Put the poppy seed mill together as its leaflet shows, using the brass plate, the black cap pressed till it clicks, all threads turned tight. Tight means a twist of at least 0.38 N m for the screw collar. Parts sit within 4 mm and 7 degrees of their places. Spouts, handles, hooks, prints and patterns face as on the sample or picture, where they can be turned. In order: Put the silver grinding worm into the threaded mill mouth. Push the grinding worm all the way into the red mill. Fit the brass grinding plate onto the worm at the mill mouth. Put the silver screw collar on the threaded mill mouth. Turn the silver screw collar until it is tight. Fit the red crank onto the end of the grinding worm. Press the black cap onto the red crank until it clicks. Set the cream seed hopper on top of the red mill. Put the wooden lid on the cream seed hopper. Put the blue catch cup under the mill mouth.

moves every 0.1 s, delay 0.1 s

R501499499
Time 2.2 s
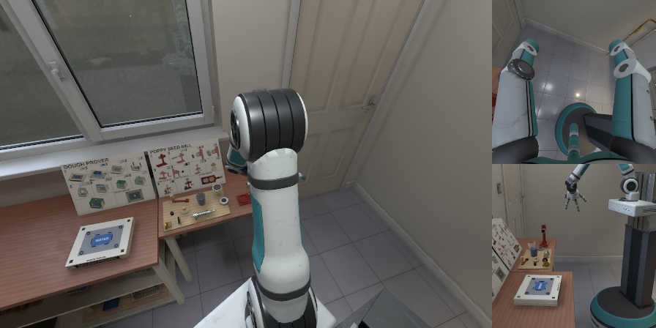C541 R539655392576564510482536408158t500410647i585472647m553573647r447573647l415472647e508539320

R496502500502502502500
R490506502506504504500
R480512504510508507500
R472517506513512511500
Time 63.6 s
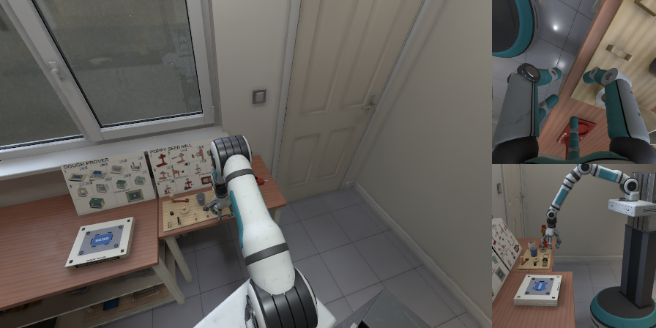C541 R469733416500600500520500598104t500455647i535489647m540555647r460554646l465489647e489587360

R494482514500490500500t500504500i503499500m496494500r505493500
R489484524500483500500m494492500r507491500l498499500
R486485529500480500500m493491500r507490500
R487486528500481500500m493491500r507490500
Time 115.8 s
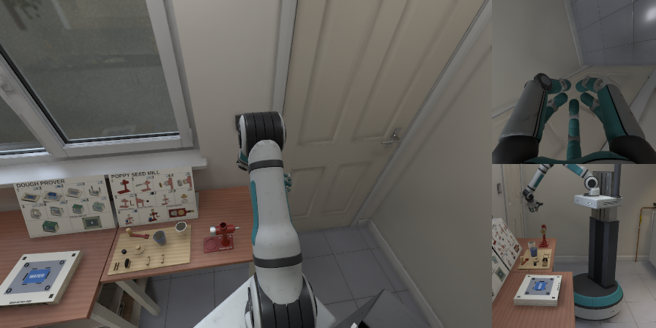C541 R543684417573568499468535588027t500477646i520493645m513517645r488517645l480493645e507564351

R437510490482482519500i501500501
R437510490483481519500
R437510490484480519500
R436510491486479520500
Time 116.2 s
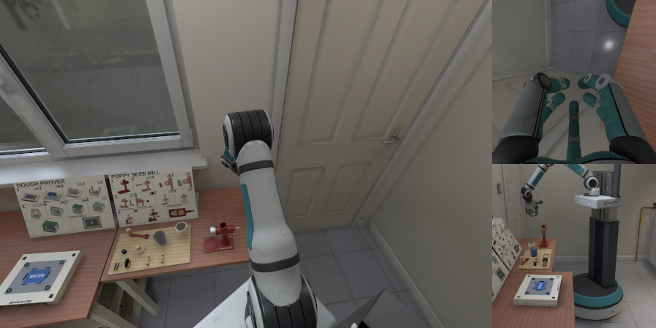C541 R515689412554584495436544563033t500475647i523492647m515520646r486520646l477492646e500562348

R437510491488479520500
R437510490489479520500
R437511490490478520500
R437511490492478520500
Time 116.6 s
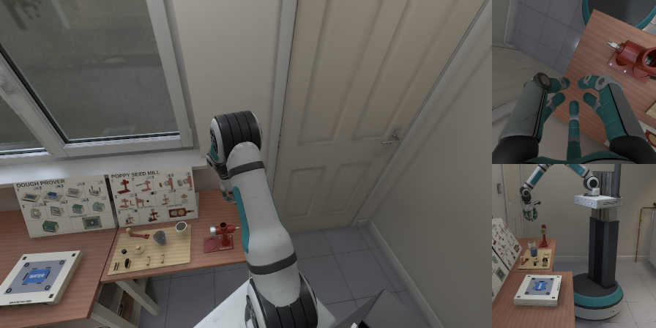C541 R484695408527596490408529526033t500475647i523492647m515520646r486520646l477492646e492563346

R437511490494478520500
R437510491496477521500
R437511491497477521500
R437511490498478520500
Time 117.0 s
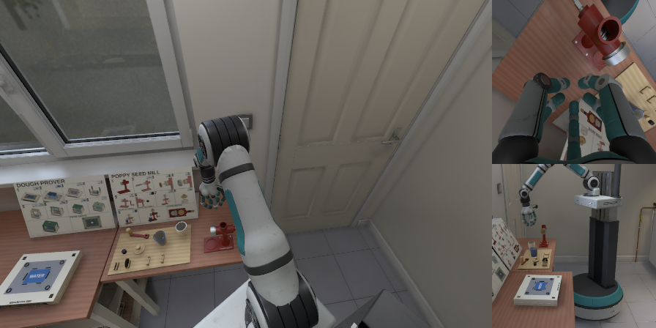C541 R455700403503599487400502491033t500475647i523492647m515520646r486520646l477492646e485567346

R437511490500478519500
R437511490502478519500
R437512490504479519500
R437511491505480519500
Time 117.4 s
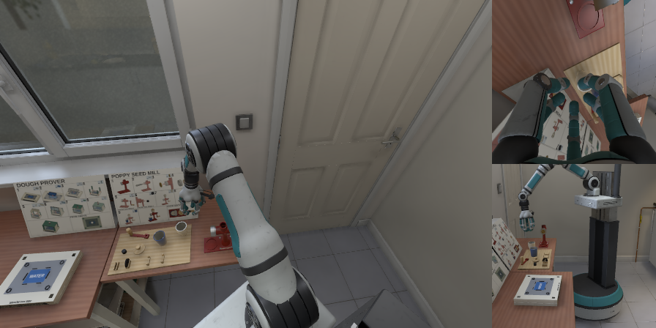C541 R431704399483597485409479463033t500475647i523492647m515520646r486520646l477492646e479571346

R437511491506480519500
R437511490508480519500
R437512490510481518500
R438512491511483517500
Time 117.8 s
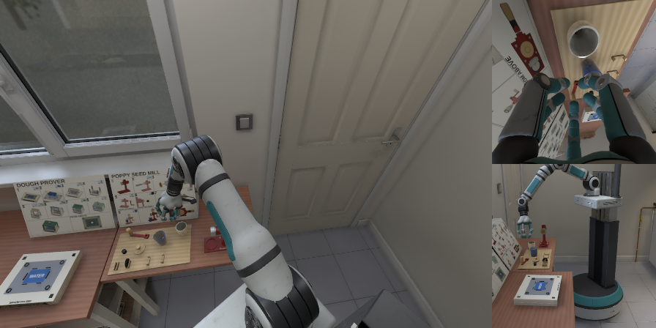C541 R402709395463591485433462436033t500475647i523492647m515520646r486520646l477492646e470580346

R440511491512484516500
R447509492512486515500
R457507493510489512500
R469505495508492509500
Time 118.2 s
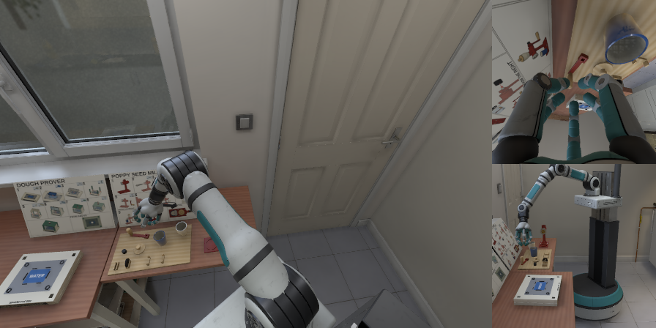C541 R376714391446583488460463416033t500475647i523492647m515520646r486520646l477492646e461591344

R480503498506495506500
R491501499
R498499500501500502500
R501499500500500501500
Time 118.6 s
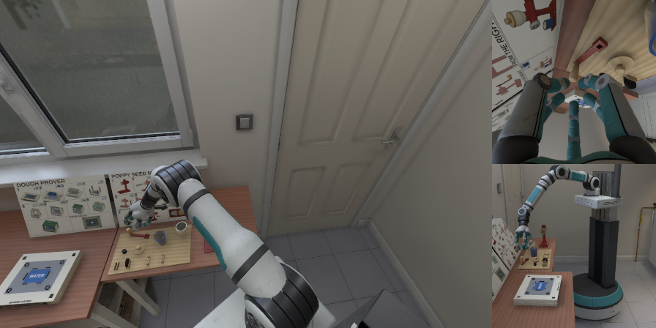C541 R366716390440580490471467410033t500475647i523492647m515520646r486520646l477492646e457596343

hold
hold
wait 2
R502499500
R503499501
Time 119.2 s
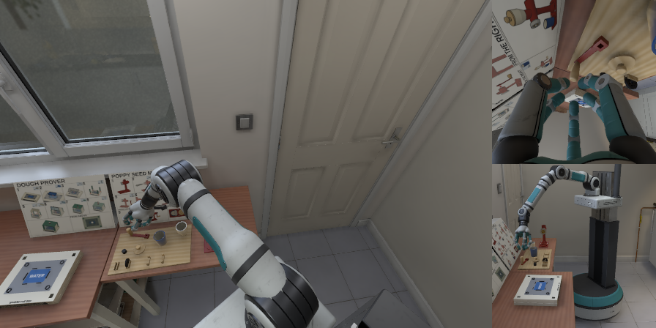C541 R366716390440579490471467410033t500475647i523492647m515520646r486520646l477492646e457597343

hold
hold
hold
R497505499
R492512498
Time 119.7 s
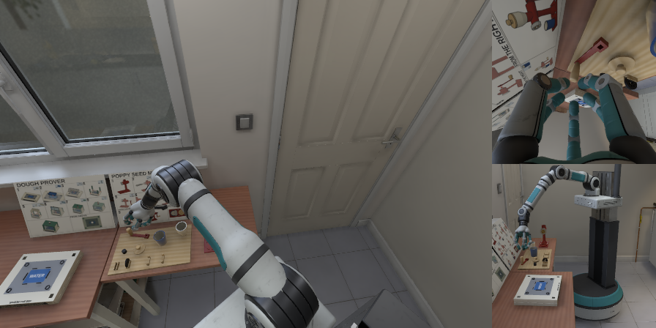C541 R366716390440579490471467410033t500475647i523492647m515520646r486520646l477492646e457597343

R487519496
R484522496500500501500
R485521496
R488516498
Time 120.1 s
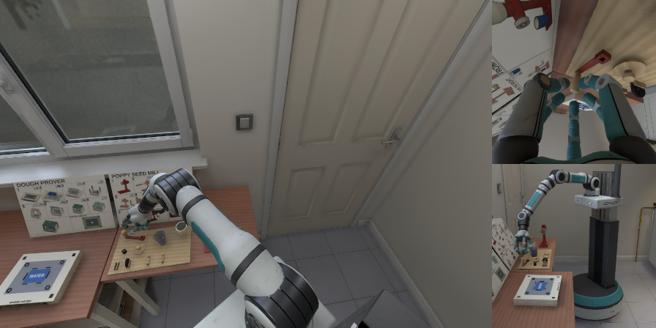C541 R361724389439579490471466410033t500475647i523492647m515520646r486520646l477492646e454606343

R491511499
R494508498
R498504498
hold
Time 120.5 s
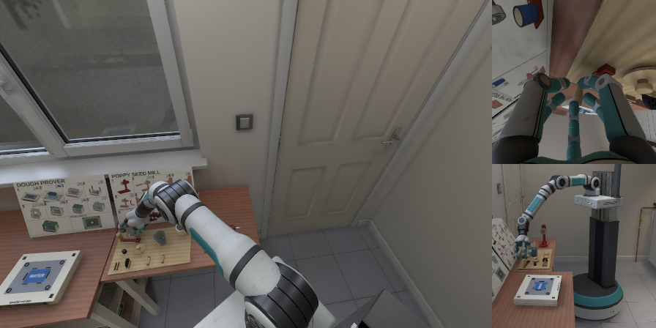C541 R356730388439579490471466410033t500475647i523492647m515520646r486520646l477492646e452615342

hold
R505493501
R510487502
R515480502
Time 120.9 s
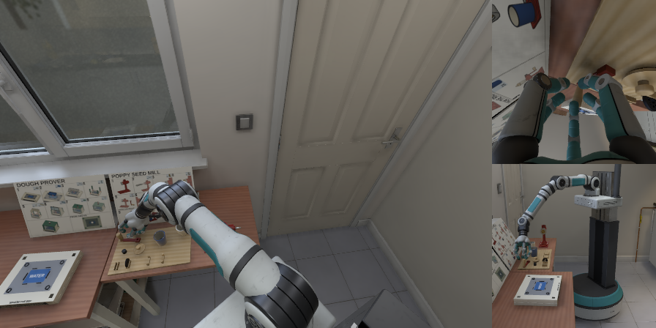C541 R357729388439579490471466410033t500475647i523492647m515520646r486520646l477492646e453612342

R518478502
R518477503
R517478503
R514482501
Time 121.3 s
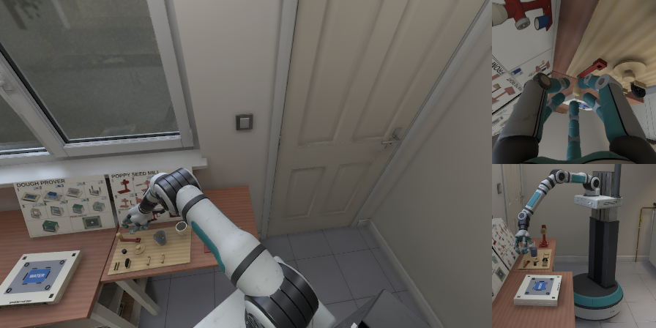C541 R363721389439579490471466410033t500475647i523492647m515520646r486520646l477492646e455602343

R511487501
R507492501
hold
R501499499
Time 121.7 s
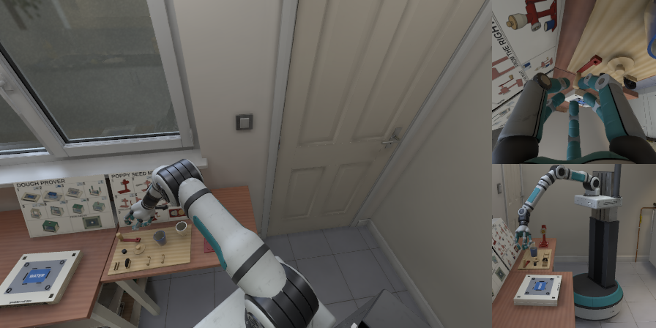C541 R367715390439579490471466410033t500475647i523492647m515520646r486520646l477492646e457596343

hold
hold
hold
R494500496502496500500t500498500i503499500m501502500r498502500l497499500
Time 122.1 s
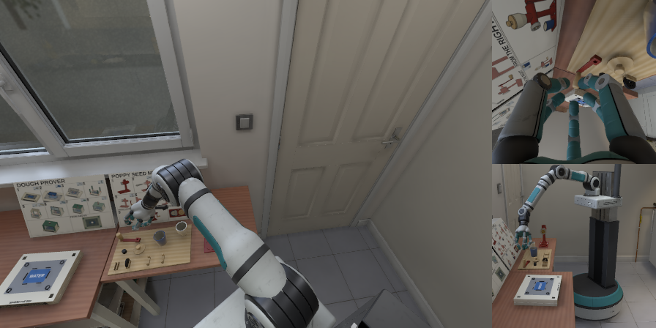C541 R367715390439579490471466410033t500475647i523492647m515520646r486520646l477492646e457596343

R486502491504492501500
R476506486505488501500t500498500i502499500
R471510484506486501500
R471517487505490501500
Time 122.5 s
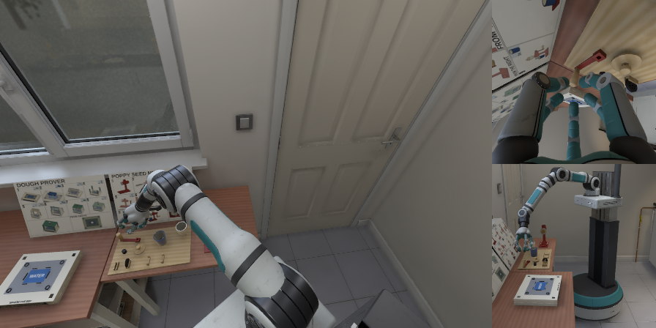C541 R359718386440579486484472405037t500473647i526492647m516521646r484521646l474491646e454600342

R476522491
R482522494501499501500
R486518495
R490513497
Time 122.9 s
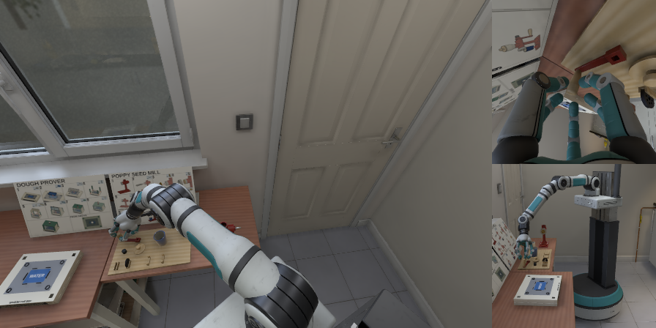C541 R349727382441579485491475404037t500473647i526491647m516522646r484522646l474491646e450615339

R494509498
R498504499
R500500499
hold
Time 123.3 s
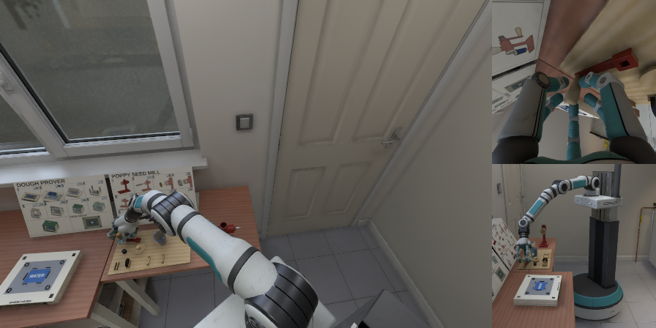C541 R346731381440579485491475404037t500473647i526491647m516522646r484522646l474491646e449623338

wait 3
Rt500504500i497501500m498497500r502498500l502501500
Rt500506500i495502500m497496500r503497500l504502500
hold
Rt500506500i495502500m497496500r503496500l504501500
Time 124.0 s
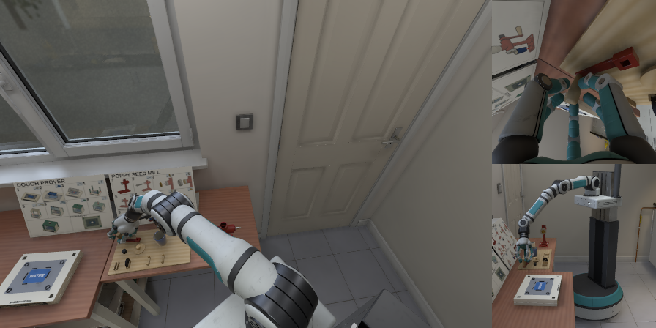C541 R346731381440579485491475404031t500477647i523492647m514519647r486520646l476492646e449622338

Rt500506500i495502500m497496500r502496500l504501500
Rt500506500i495502500m497496500r502496500l504501500
Rt500506500i494502500m497496500r503496500l504501500
Rt500500499i499500499m497496500r500500499l504501500
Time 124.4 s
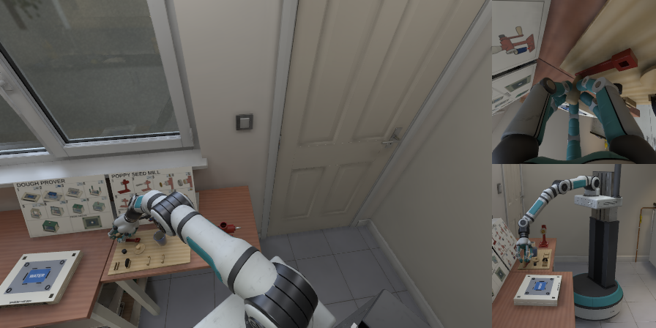C541 R346731381440579485491475404021t500483648i518495648m511515647r488517647l481494647e449622338

Rm500499500r500500499l502501500
Rt500514492i482505489m490486490r511485490l515505491
Rt500525485i468510478m482475478r520473479l529510479
Rt500532478i460513466m476468465r524466467l537513467
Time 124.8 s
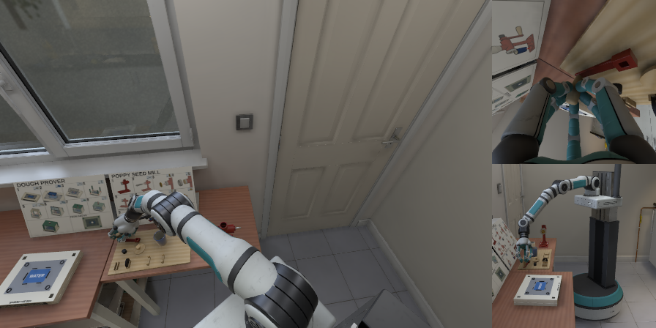C541 R346731381440579485491475404018t500485646i516495646m509513646r489516646l483494646e449622338

Rm477468466
Rt500529479
Ri462511467l536512469
hold
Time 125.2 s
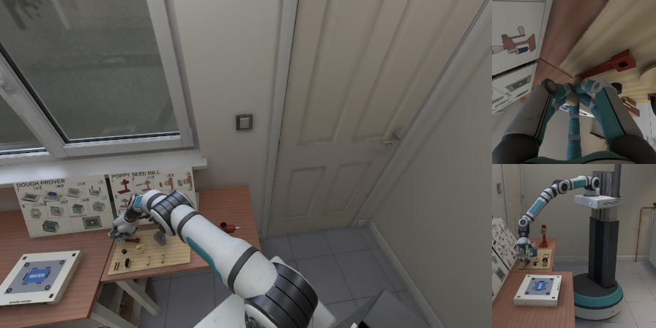C541 R346730381441579486490475404016t500486646i515496646m508513646r489516646l483494645e449622338

R501501499
R501496499
R501487499
R505477497498501500500
R514469493495502498500i463511469m478467466r522467469l535513470
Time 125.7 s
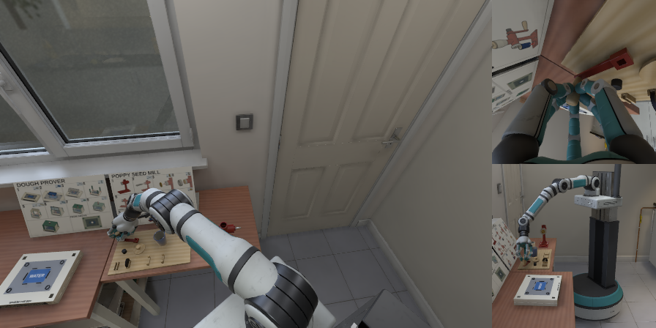C541 R346727381441579485490475404016t500486646i515496646m509513646r490516645l484494645e449620338

R527467486491505495500
R541470478486508492500
R550474473484510490500
R553475471483511490500l534514469
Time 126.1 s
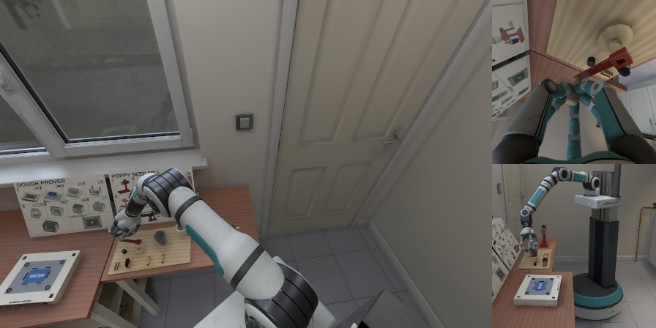C541 R359715374446581478479462410016t500486646i515496646m509513646r490515645l484494645e451599338

R554475471483511490500
R556476472483512490500
R558478474483513490500
R559480477483514490500
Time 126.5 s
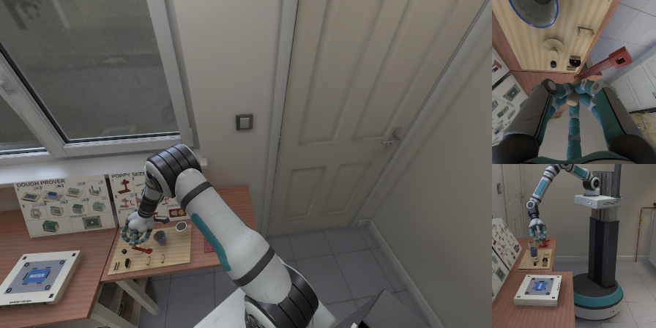C541 R382705361452582467457446427016t500486646i515496646m509513646r490515645l484494645e460578336

R561483481483516489500
R563486484483518489500
R565489487483519490500m478467465r521467470l534514470
R566492491482520491500
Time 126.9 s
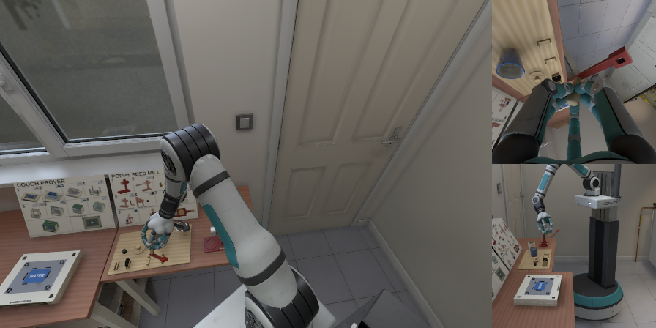C541 R408698353455580460434440455016t500486646i515496646m509513646r490515645l484494645e471564335

R567495495482523491500
R567497498482525491500
R568499500481526492500
R568500501480528493500
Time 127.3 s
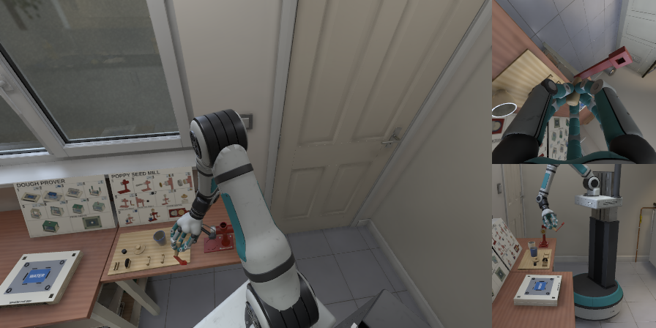C541 R440696351448573456417444504016t500486646i515496646m509513646r490515645l484494645e490557340

R568500501480530494500
R568501501480532495500
R567501501480534496500
R564501500480534498500
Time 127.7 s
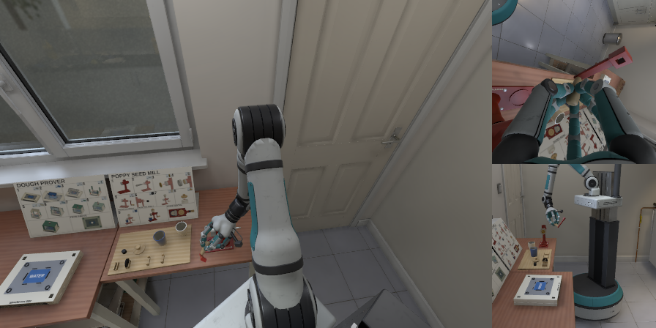C541 R464696352435566462426456551016t500486646i515496646m509513646r490515645l484494645e506557345

R562502500481534500500r520466470l534515470
R560504502482534501500
R557508505482534503500
R554517514483532504500
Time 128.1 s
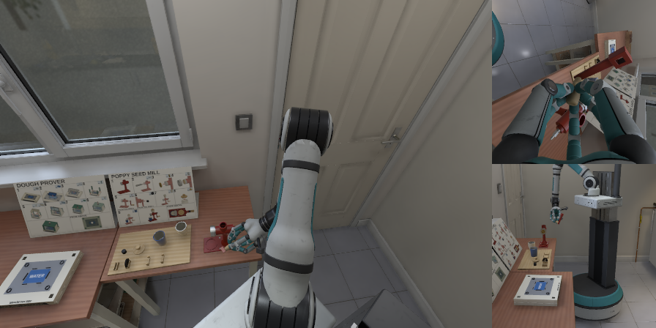C541 R492697354418556486469478593016t500486646i515496646m509513646r489515645l484495645e538562347

R549528523484528505500
R536538532487520504500
R523544538490512503500
R512546540493506502500
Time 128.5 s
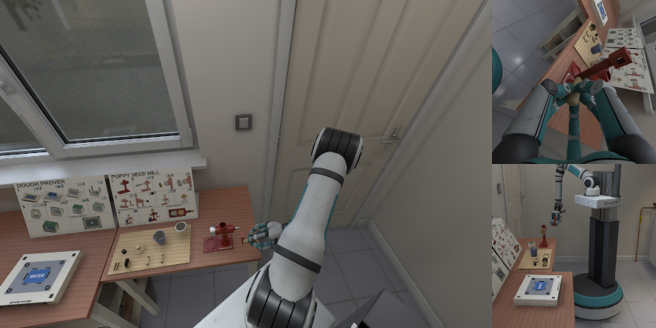C541 R508712367413549502500497600016t500486646i515496646m509513646r489515645l484495645e555581352

R506546539495503501500
R502540535496502500500
R501532528498502500500m478467464l533516470
R496520517
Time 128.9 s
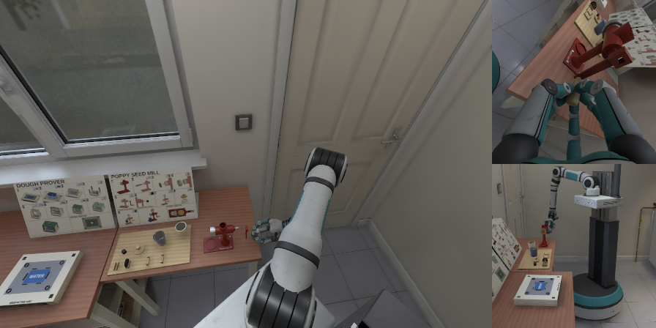C541 R510730382412548502504504600016t500486646i514496646m509513646r489515645l484495645e555601360

R491511508500501500500
R492504502500501499500
hold
hold
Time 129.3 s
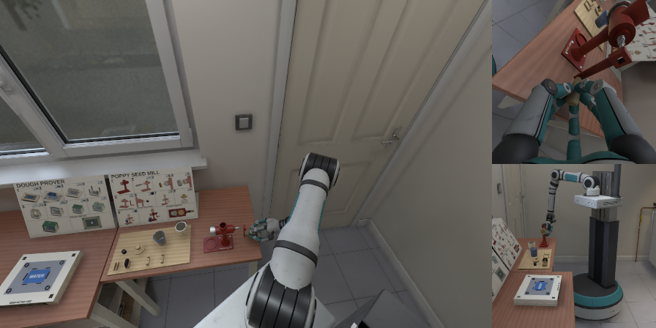C541 R508733384412548502505504600016t500486646i514496646m509513646r489515645l484495645e553604361

hold
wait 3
R498499499
hold
hold
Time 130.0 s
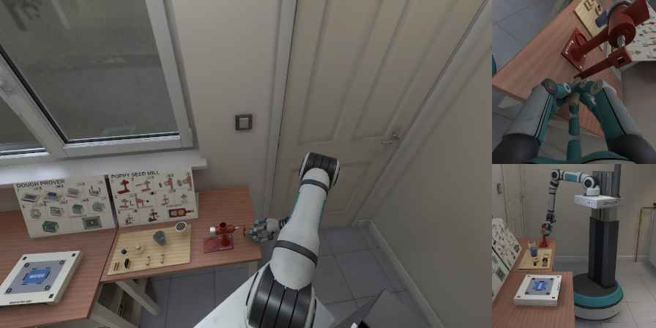C541 R507733384412548503505504600016t500486646i514496646m509513646r489515645l484495645e553604361

Rm477466463r520467471
hold
R499499499
R495498499500499502500
R491498499500498503500
hold
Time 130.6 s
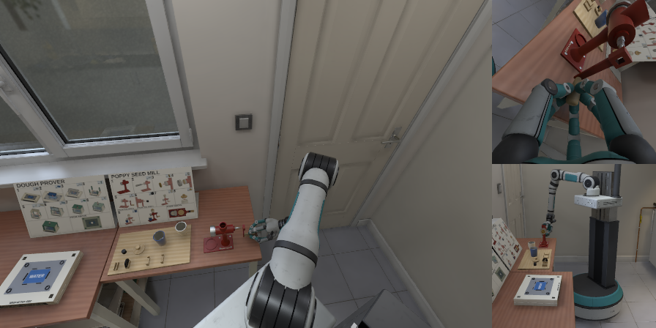C541 R506733385411547502504504600016t500486646i514496646m509513646r489515645l484495645e551605362

R498499499501500501500
hold
hold
hold
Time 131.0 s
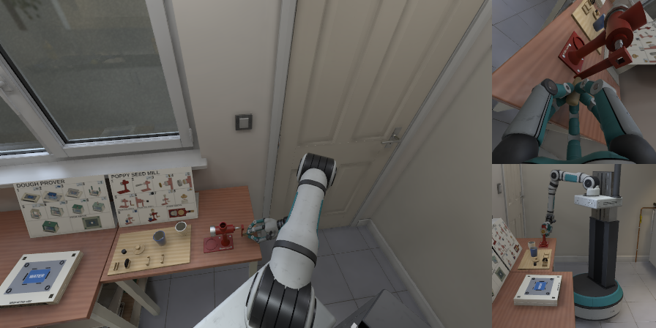C541 R505733385411545501503503600016t500486646i514496646m509513646r489515645l484495645e551605362

R497499499
R495498498
R494498498
R494499499
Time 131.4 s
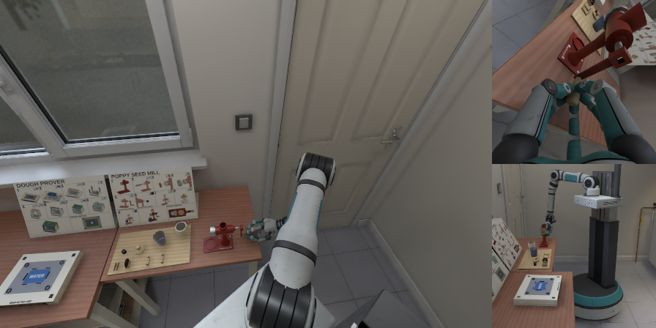C541 R503732384411545501503504600016t500486646i514496646m509513646r489515645l484495645e550605363

hold
hold
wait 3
R499499498
R498499498
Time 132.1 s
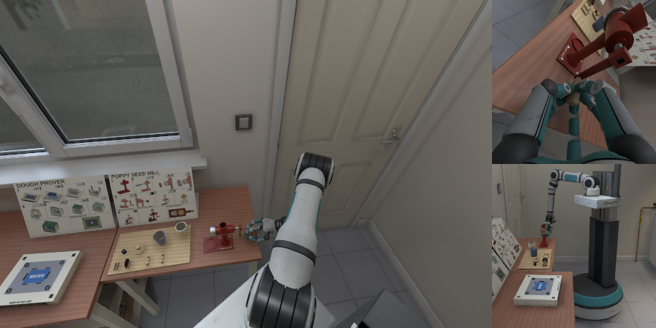C541 R502733384411545501503504600016t500486646i514496646m509513646r489515645l484495645e550605363

R496499498
R495499499
R495499499i464510469m477466462r519467472l533517470
R496499498
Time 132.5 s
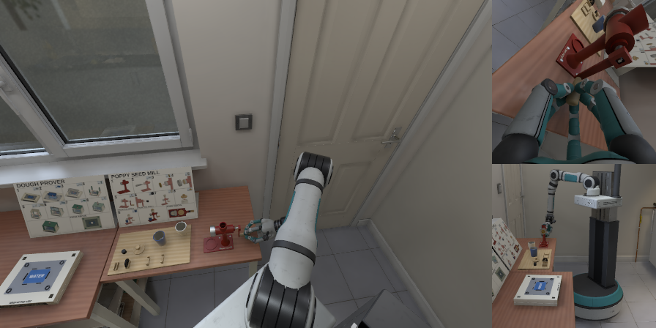C541 R501733384411545501503503600016t500486646i514496646m509513646r489515645l484495645e549605363

R497499498
hold
hold
hold
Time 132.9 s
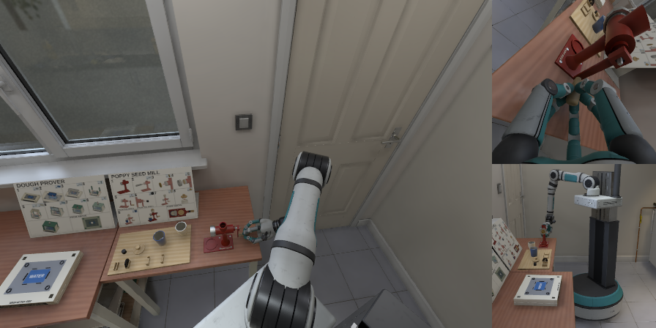C541 R500733384411545501503503600016t500486646i514496646m509513646r489515645l484495645e548604363

R498501497497500502500t500524484i469509476m479470469r516471479l528515477
R496502495494500505500t500521487i473507481m482472474r513475483l524514481
R494502494493500506500t500519488i476506484m483475477r511477486l521514484
R495501495494500505500t500517490i479506487m485476480r509479488l519513486
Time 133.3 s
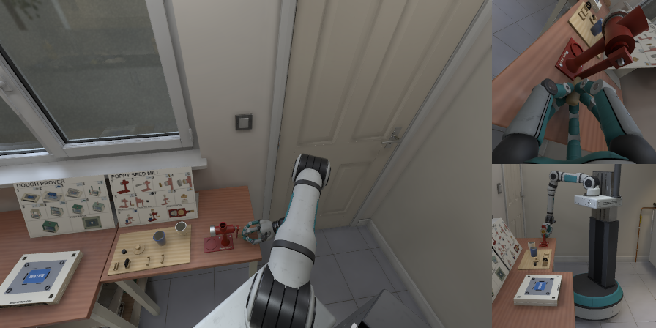C541 R498733382409540498503511599017t500486646i514496646m509513646r489515646l483495645e548608364

R497500496496500503500t500516491i481505488m486478481r508480489l518513487
R499499499t500515491i482505489m486479482r508481490l517512488
Rt500515492i483505490m487479483r507482491l516512489
R500499499t499514492i484505490m487480484r507483491
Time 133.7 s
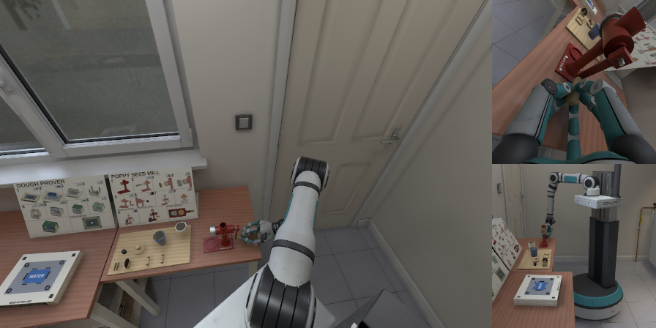C541 R497734382408538497503515599017t500485646i514496646m509513646r488515646l483495645e548610364

Rt500511495i488503494m490485489r506487494l512508493
Rt500504498i496501498m497494497r502495498l504503498
Rt500500499i501500500m501500500r500500499l500500499
Rt500499500r500500499l500500499
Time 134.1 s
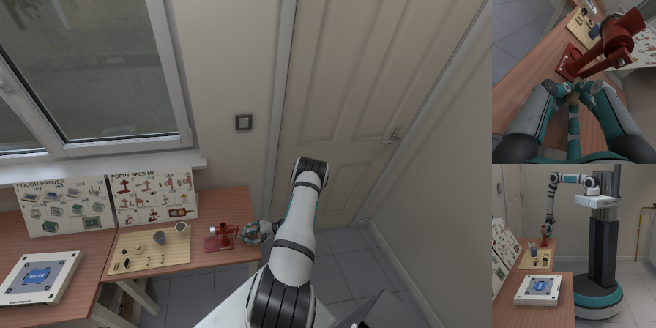C541 R498734382408538497503515599019t500484647i516495647m510514647r488516647l482494646e548610364

Rt500499499m500500499r500500499l499500499
Ri500500499m500500499r499500500
Rt500497499i502499499m501502499r498502500l497500500
Rt500492500i508497500m504506500r496506500l493498501
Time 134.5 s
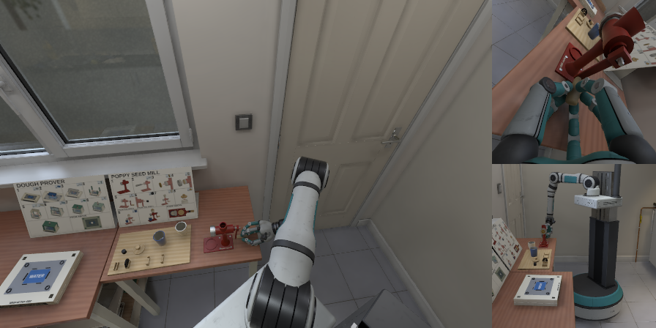C541 R498734382407538497503515599022t500483646i517495646m510515646r487517646l481493645e548610364

Rt500489500i511496500m506509500r494509500l489497501
Rt500489500i511496501m507509501r494509500l489496501
Rt500493500r497505500l493498500
Rl497499500
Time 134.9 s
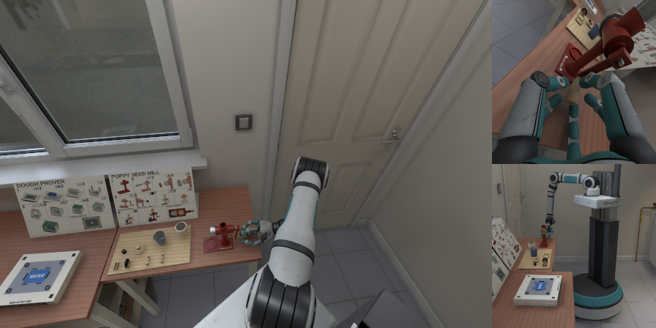C541 R498734382407538497503515599045t500470646i528491647m517524647r481526646l469490646e548610364

Rm501501500r501499500l501500500
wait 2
R508499500
R517496501
R521489502498499499500
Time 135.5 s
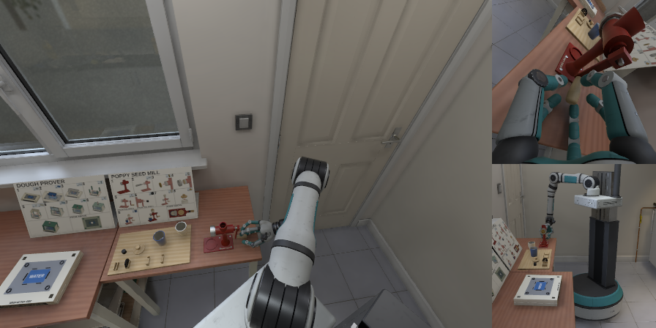C541 R499734382408538497503514599046t500469646i529491647m518525647r482525646l470490646e549610364

R518480502497498497500
R505463501494496494500
R492448499492495491500
R484440498492495489500
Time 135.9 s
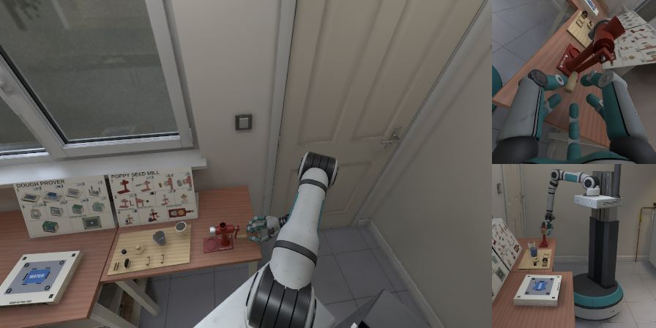C541 R504722383410543491500521598046t500469646i529491647m518525647r482525646l470490646e548593361

R481438497493495488500
R474441497493493486500
R464447497494491484500
R451461495494489483500
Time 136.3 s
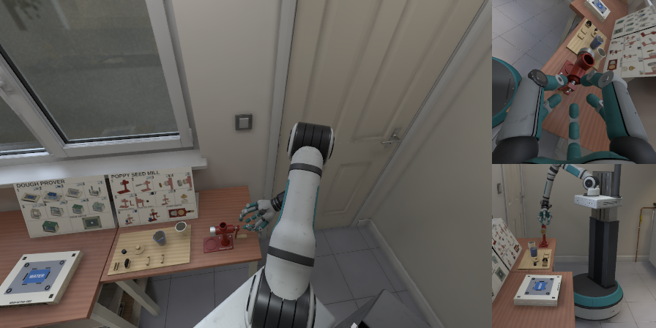C541 R495697382422559478497532595046t500469646i529491647m518525647r482525646l470490646e531565351

R441477494495488483500
R436494494496487485500
R435506494497488486500
R436512493498489487500
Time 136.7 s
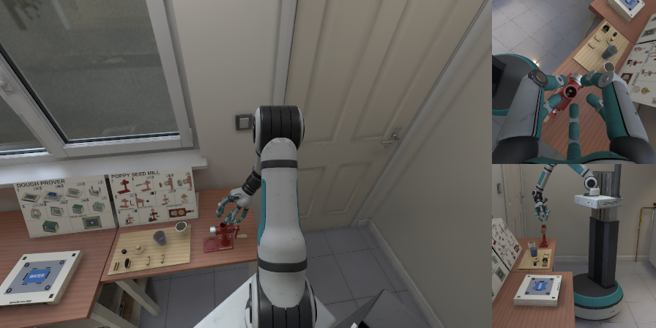C541 R471690379445574461489540591046t500469646i529491647m518525647r482525646l470490646e508559347

R437513493500490488500
R437514492502492489500
R437514492504493489500
R437514492505494490500
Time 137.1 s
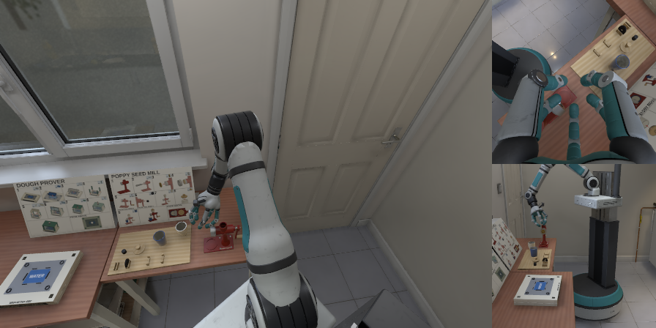C541 R447695376463582455484542589046t500469646i529491647m518525647r482525646l470490646e492563346

R437514492506496491500
R437514492507498493500
R438514492508499494500
R438514492509500496500
